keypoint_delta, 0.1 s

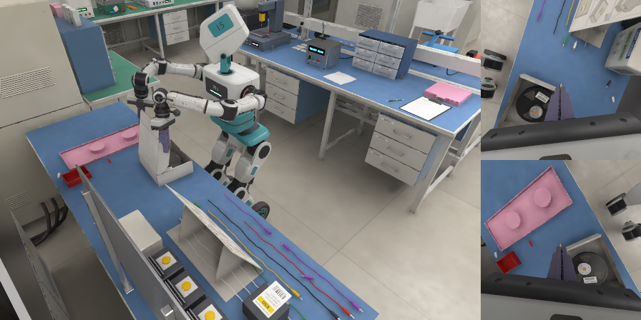R -533 883 1443, -21 98 7, 98 21 2, 2. L -353 884 1193, 0 98 -22, -34 -21 -92, 2. Base. Camera 1909, 0 62 78, 100 0 0

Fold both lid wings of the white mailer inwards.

R503502500517503502508500494 L501501503508503516497500510 B500500500
